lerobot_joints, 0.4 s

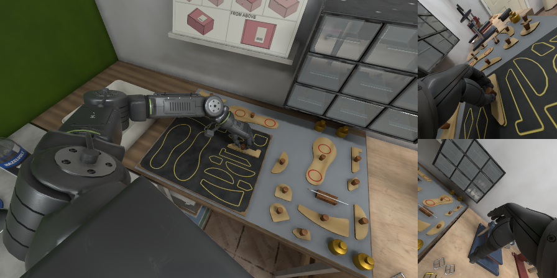R joints 129 115 -116 140 73 -53 17, 399 -340 292, 33 9 -94, 91 24 34, 81, tips 13 -10 103, 18 89 104, 3 90 105, -11 90 102, -24 88 86. L joints 45 59 -67 91 108 -39 -58, 505 217 44, 8 -17 -98, -43 88 -19, 10, tips 13 -28 105, 20 -51 105, 6 -52 105, -9 -36 47, -18 -36 43. Torso joints 850. Base. Head 40 52. Camera 110 48 613, 47 40 -79, 64 -77 0
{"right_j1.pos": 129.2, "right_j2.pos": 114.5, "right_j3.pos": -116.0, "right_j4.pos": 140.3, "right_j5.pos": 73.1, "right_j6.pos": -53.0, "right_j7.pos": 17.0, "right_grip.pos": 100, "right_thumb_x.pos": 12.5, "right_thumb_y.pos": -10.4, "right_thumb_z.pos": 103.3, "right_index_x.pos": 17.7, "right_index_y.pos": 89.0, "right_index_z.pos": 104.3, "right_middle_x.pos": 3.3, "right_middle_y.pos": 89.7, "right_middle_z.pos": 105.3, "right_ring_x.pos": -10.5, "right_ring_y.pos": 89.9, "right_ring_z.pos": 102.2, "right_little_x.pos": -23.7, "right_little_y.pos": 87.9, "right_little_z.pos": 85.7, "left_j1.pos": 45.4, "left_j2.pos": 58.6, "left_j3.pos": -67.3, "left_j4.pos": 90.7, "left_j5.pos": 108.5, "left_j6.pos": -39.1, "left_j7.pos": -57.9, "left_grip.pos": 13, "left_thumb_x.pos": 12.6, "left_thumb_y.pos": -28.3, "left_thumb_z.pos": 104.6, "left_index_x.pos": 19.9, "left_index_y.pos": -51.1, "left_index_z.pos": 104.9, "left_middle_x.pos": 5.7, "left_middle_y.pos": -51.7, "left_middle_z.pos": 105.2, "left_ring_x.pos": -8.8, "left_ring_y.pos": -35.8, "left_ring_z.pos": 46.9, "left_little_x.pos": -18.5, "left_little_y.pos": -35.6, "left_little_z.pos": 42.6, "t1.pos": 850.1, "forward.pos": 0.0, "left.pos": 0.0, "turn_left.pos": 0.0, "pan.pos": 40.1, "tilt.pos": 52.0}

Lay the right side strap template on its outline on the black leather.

{"right_j1.pos": 129.2, "right_j2.pos": 114.5, "right_j3.pos": -116.0, "right_j4.pos": 140.3, "right_j5.pos": 73.1, "right_j6.pos": -53.0, "right_j7.pos": 17.0, "right_grip.pos": 100, "right_thumb_x.pos": 12.5, "right_thumb_y.pos": -10.3, "right_thumb_z.pos": 103.3, "right_index_x.pos": 17.8, "right_index_y.pos": 89.0, "right_index_z.pos": 104.3, "right_middle_x.pos": 3.3, "right_middle_y.pos": 89.6, "right_middle_z.pos": 105.3, "right_ring_x.pos": -10.6, "right_ring_y.pos": 89.9, "right_ring_z.pos": 102.2, "right_little_x.pos": -23.7, "right_little_y.pos": 87.8, "right_little_z.pos": 85.8, "left_j1.pos": 45.3, "left_j2.pos": 58.6, "left_j3.pos": -67.3, "left_j4.pos": 90.7, "left_j5.pos": 108.5, "left_j6.pos": -39.1, "left_j7.pos": -58.0, "left_grip.pos": 25, "left_thumb_x.pos": 12.5, "left_thumb_y.pos": -21.7, "left_thumb_z.pos": 104.8, "left_index_x.pos": 20.4, "left_index_y.pos": -57.1, "left_index_z.pos": 105.1, "left_middle_x.pos": 5.5, "left_middle_y.pos": -57.3, "left_middle_z.pos": 105.5, "left_ring_x.pos": -9.1, "left_ring_y.pos": -36.1, "left_ring_z.pos": 47.6, "left_little_x.pos": -18.1, "left_little_y.pos": -35.6, "left_little_z.pos": 42.4, "t1.pos": 850.1, "forward.pos": 0.0, "left.pos": 0.0, "turn_left.pos": 0.0, "pan.pos": 40.1, "tilt.pos": 52.0}
